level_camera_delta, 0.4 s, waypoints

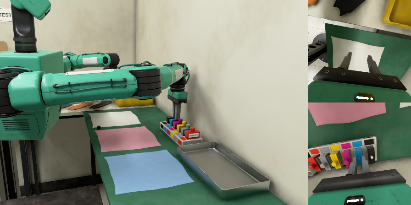R 110 353 1125, 1 100 -1, -34 1 94, 15. L -229 333 1389, 0 100 0, 94 0 33, 50. Base. Camera 428, 1 25 97, 100 -2 0

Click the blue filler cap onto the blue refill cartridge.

R500497499500500500490 L500500500 B500500500
